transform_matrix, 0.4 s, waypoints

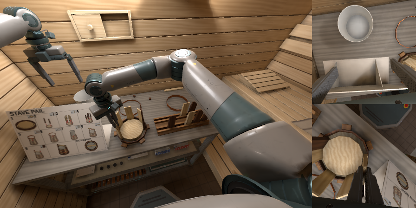R 508 120 1023, 0 0 -100, -50 87 0, 7. L 723 335 1198, 0 0 -100, 0 -100 0, 128. Base. Camera 137 -17 1508, 69 -17 -71, -24 -97 0
right matrix: -0.867 -0.498 -0.001 0.508 -0.498 0.867 -0.001 0.120 0.002 0.000 -1.000 1.023; gripper: 0.007
left matrix: 1.000 0.001 -0.002 0.723 0.001 -1.000 -0.001 0.335 -0.002 0.001 -1.000 1.198; gripper: 0.128
base: 0.000 0.000 0.000

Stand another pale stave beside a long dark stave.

right matrix: -0.867 -0.498 0.000 0.510 -0.498 0.867 -0.001 0.120 0.001 -0.001 -1.000 1.003; gripper: 0.000
